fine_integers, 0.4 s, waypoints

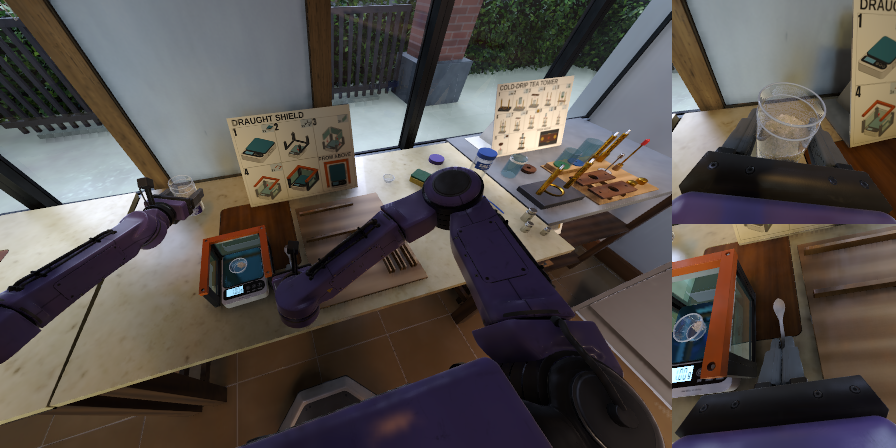R 459 9 40, 74 4 -67, 6 -100 0, 6. L 772 280 123, 94 -23 -26, -28 -95 -15, 65. Base. Head -16 49. Camera 126 -21 590, 63 -18 -75, -28 -96 0
45899,854,3950,-28534,-861,-12627,568,77161,27975,12321,24090,-4834,18738,6468,0,0,0,-2793,8548

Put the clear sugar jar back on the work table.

45936,801,2030,-28526,-854,-12619,35,83703,27777,10189,24951,-1320,18153,5468,1,3,0,-2766,8529
